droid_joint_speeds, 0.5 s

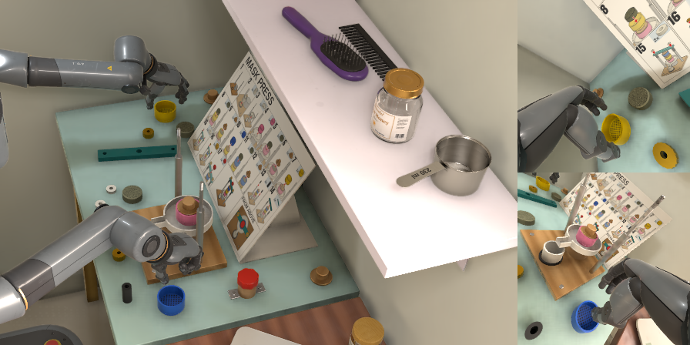R joints -19 33 -26 123 15 -52 8, 408 -188 82, 0 1 -100, 90 43 0, 36, tips 17 20 123, 26 73 125, 6 73 124, -13 41 66. L joints -1 26 -11 88 0 -53 26, 535 406 47, -4 20 -98, -98 -18 1, 68, tips 16 -4 124, 27 -89 125, 6 -89 125, -13 -40 66. Torso joints 763. Base. Camera 139 -1202 1350, 29 67 -68, 94 -32 8

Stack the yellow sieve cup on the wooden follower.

[0.00, 0.00, 0.00, 0.00, 0.00, 0.00, 0.00, 0.62, 0.000, 0.000, 0.000, 0.000, 0.000, 0.000, 0.000, 0.000, 0.000, 0.000, 0.000, 0.000, -0.03, 0.11, 0.10, 0.07, 0.53, 0.08, -0.13, 0.28, 0.000, 0.000, 0.000, 0.000, 0.000, 0.000, 0.000, 0.000, 0.000, 0.000, 0.000, 0.000, -0.002, 0.000, 0.000, 0.000]
